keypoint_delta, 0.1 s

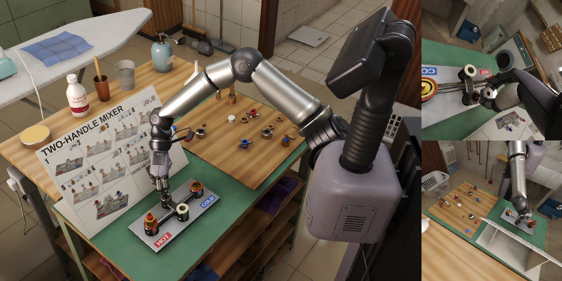R -143 894 792, 0 100 0, -9 0 -100, 21, tips 13 22 104, 20 56 105, 5 56 106, -8 36 47. Base. Camera 1000, -1 67 74, 100 1 0

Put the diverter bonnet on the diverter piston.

R500503500499500485502500515t500514496i499495499m499493496r500500500 B500500500
